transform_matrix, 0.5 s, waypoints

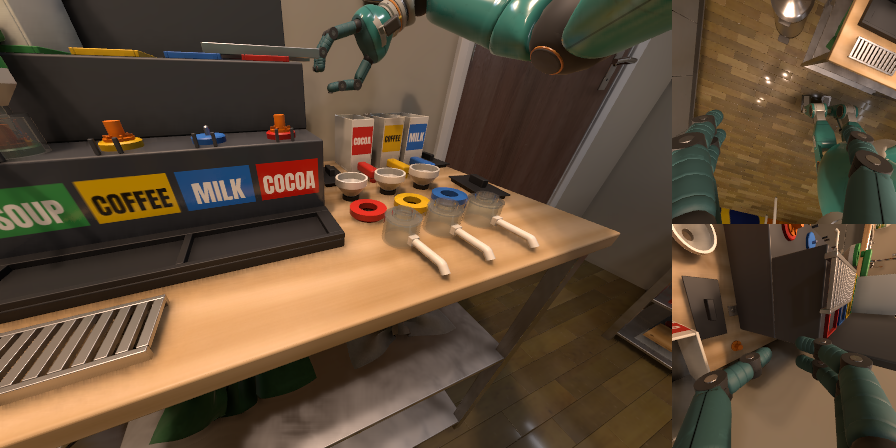R 598 -370 200, 25 77 -59, 15 57 81, 25, tips 0 -22 146, 12 21 146, -12 20 147. L 266 339 282, 0 0 -100, 0 -100 0, 126, tips 0 75 145, 12 -74 147, -12 -74 147. Base. Head -38 31. Camera 167 -55 179, 67 -52 -52, -61 -79 0
right matrix: -0.956 0.147 0.253 0.598 0.291 0.571 0.768 -0.370 -0.031 0.808 -0.589 0.200; gripper: 0.025; thumb: 0.000 -0.022 0.146; index: 0.012 0.021 0.146; middle: -0.012 0.020 0.147
left matrix: 1.000 0.000 -0.001 0.266 0.000 -1.000 0.003 0.339 -0.001 -0.003 -1.000 0.282; gripper: 0.126; thumb: 0.000 0.075 0.145; index: 0.012 -0.074 0.147; middle: -0.012 -0.074 0.147
base: 0.000 0.000 0.000
head: -0.661 0.547

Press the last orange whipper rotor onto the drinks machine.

right matrix: -0.952 0.262 0.156 0.659 0.299 0.906 0.300 -0.360 -0.063 0.332 -0.941 0.120; gripper: 0.027; thumb: 0.000 -0.022 0.145; middle: -0.012 0.021 0.147
left matrix: 1.000 0.000 -0.001 0.266 0.000 -1.000 0.002 0.339 -0.001 -0.002 -1.000 0.282
